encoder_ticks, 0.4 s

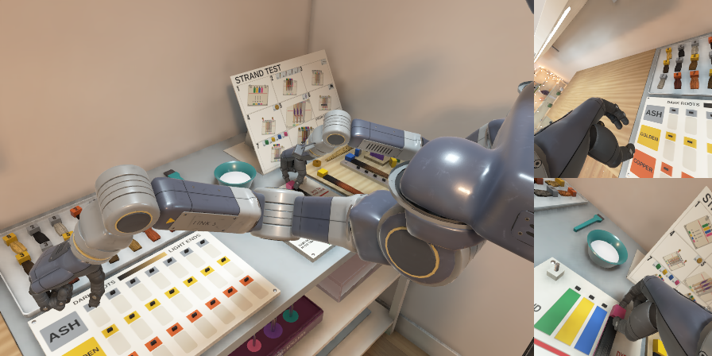R joints 29 49 -69 86 21 -76 44, 582 -109 34, 0 0 -100, 100 -1 0, 8, tips 15 31 124, 15 63 125, 7 45 63, -10 43 56, -22 42 51. L joints 1 64 61 96 -42 -88 -33, 454 526 171, 0 0 -100, -71 -70 0, 34, tips 15 -23 124, 24 -71 125, 6 -71 125, -10 -40 66, -22 -39 60. Torso joints 545. Base. Camera -43 627 692, 58 -59 -56, -70 -72 3
2376,2606,1266,3021,2282,1186,2554,8,15,31,124,15,63,125,7,45,63,-10,43,56,-22,42,51,2061,2780,2737,3136,1573,1042,1676,34,15,-23,124,24,-71,125,6,-71,125,-10,-40,66,-22,-39,60,545,0,0,2048

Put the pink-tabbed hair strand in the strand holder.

2376,2607,1267,3024,2282,1183,2554,14,15,26,124,15,68,126,7,45,62,-10,43,56,-21,42,51,2061,2780,2737,3136,1573,1041,1676,34,15,-22,124,24,-71,126,6,-72,125,-10,-40,66,-21,-39,60,545,0,0,2048
